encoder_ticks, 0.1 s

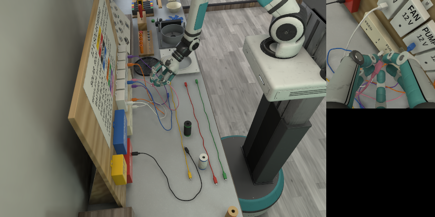R joints 29 43 128 -59 -47 118, 570 -100 253, 72 32 -61, 21 -95 -25, 23, tips 0 -19 147, 18 -5 147, 11 15 146, -11 17 147, -19 -7 147. Torso joints 922. Base. Camera 561 767 1059, -1 -65 -76, -100 8 -5
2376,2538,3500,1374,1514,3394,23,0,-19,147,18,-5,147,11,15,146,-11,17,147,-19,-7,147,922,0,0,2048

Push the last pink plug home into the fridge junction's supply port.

2385,2532,3477,1451,1545,3414,8,0,-19,147,19,-5,147,11,15,146,-14,2,142,-13,6,142,922,0,0,2048
